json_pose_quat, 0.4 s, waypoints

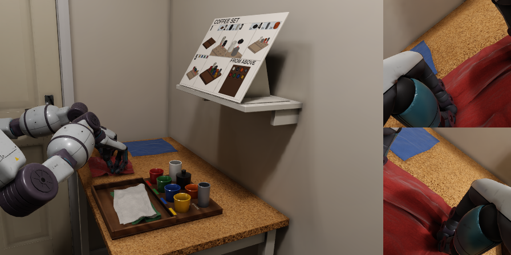R 661 3 21, 2 0 -100, 100 -7 2, 0, tips 21 46 154, 31 60 154, 5 59 154. L 689 181 20, 5 0 -100, -97 23 -5, 0, tips 21 -45 151, 30 -56 152, 6 -57 153. Base. Camera 190 -1264 570, 55 80 -26, 83 -56 4
{"right": {"position": [0.661, 0.003, 0.021], "rotation": [0.008, 0.730, 0.683, 0.009], "gripper": 0.000, "thumb": [0.021, 0.046, 0.154], "index": [0.031, 0.060, 0.154], "middle": [0.005, 0.059, 0.154]}, "left": {"position": [0.689, 0.181, 0.020], "rotation": [0.019, -0.618, 0.785, -0.018], "gripper": 0.000, "thumb": [0.021, -0.045, 0.151], "index": [0.030, -0.056, 0.152], "middle": [0.006, -0.057, 0.153]}, "base": [0.000, 0.000, 0.000]}

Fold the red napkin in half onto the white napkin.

{"right": {"position": [0.660, 0.002, 0.028], "rotation": [0.009, 0.730, 0.683, 0.008], "thumb": [0.025, 0.077, 0.140], "index": [0.029, 0.041, 0.145], "middle": [0.007, 0.050, 0.149]}, "left": {"position": [0.689, 0.182, 0.028], "rotation": [0.017, -0.619, 0.785, -0.017], "thumb": [0.024, -0.066, 0.143], "index": [0.028, -0.042, 0.146], "middle": [0.007, -0.051, 0.149]}}
